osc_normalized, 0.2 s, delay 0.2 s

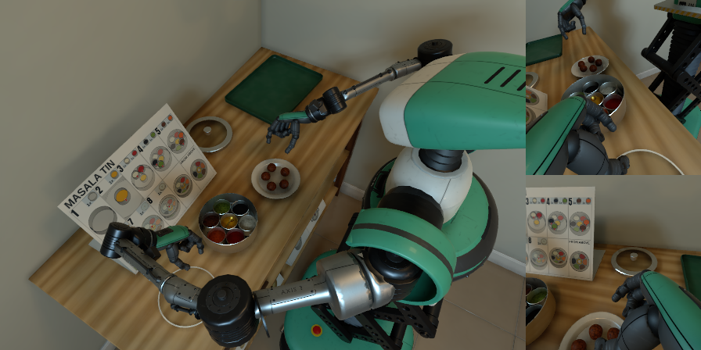R 433 -128 149, 6 61 -79, 99 -11 0, 37, tips 15 11 124, 15 82 126, 6 44 74, -10 40 66, -22 39 59. L 453 309 117, -44 4 -90, 9 100 0, 23, tips 15 -20 124, 15 -73 125, 6 -43 74, -10 -40 66, -22 -39 60. Base. Camera 111 535 999, 29 -51 -81, -87 -50 0

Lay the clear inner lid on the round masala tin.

[0.000, 0.000, 0.000, 0.000, 0.000, 0.000, 0.25, 0.000, 0.000, 0.000, 0.000, 0.000, 0.000, 0.000, 0.000, 0.000, 0.000, 0.000, 0.000, 0.000, 0.000, 0.000, -0.002, 0.115, -0.057, -0.004, 0.027, 0.230, 0.52, 0.000, 0.000, 0.000, 0.000, 0.000, 0.000, 0.000, 0.000, 0.000, 0.000, 0.000, 0.000, 0.000, 0.000, 0.000, 0.000, 0.000, 0.000]
